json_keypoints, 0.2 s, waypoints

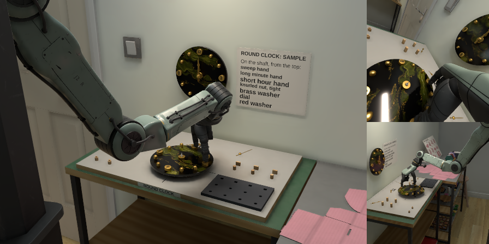R 623 -233 919, 2 -1 -100, 89 46 1, 62, tips 19 1 149, 19 112 150, 8 52 90, -13 48 80. Base. Camera -573 -467 1517, 90 22 -38, 23 -97 -2
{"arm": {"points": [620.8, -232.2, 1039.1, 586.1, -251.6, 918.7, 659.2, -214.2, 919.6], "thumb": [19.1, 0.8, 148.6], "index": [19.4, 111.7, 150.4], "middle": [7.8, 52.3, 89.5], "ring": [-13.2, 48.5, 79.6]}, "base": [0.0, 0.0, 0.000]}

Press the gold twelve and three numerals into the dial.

{"arm": {"points": [619.7, -234.6, 1013.1, 592.6, -249.0, 892.3, 652.4, -218.4, 893.9], "thumb": [18.4, 7.8, 149.5], "index": [18.9, 109.3, 150.8], "middle": [7.8, 52.2, 89.1], "ring": [-13.3, 48.5, 79.7]}, "base": [-0.1, 0.0, 0.000]}
